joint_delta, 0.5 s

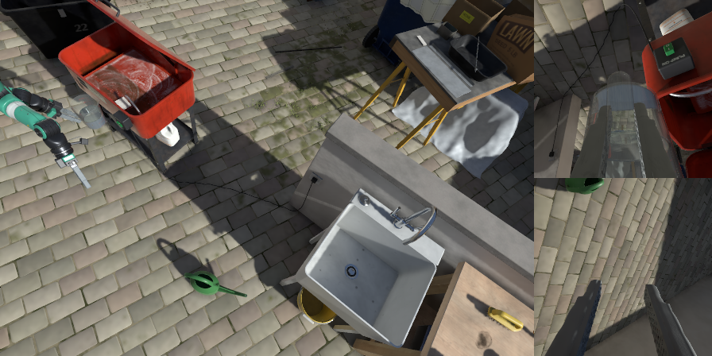R joints 97 -35 127 -21 -55 109, -100 -422 593, -36 -56 -75, -21 -73 65, 44. L joints -61 -6 79 -15 -42 28, 201 -75 453, 40 -36 -84, 66 75 -1, 22. Torso joints 620. Base. Camera -308 -1147 1730, 44 5 -90, 38 -91 13

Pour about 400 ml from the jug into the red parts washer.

R497501499497499504500 L498496504493508507478 B562603465
